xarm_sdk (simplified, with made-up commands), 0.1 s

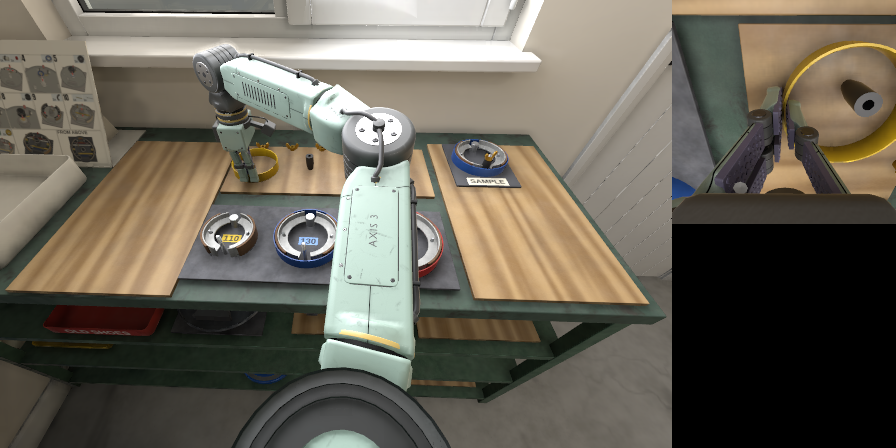R 802 242 36, 0 0 -100, 100 0 0, 3. Base. Camera 235 3 492, 67 3 -74, 4 -100 0
arm.set_servo_cartesian([801.9, 241.8, 36.0, -179.9, 0.2, 90.2])
arm.set_gripper_position(23)
base.move(0.0, 0.0, 0.0)

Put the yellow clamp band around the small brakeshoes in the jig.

arm.set_servo_cartesian([801.9, 241.8, 42.0, -179.9, 0.2, 90.1])
arm.set_gripper_position(1)
base.move(0.0, -0.1, 0.0)
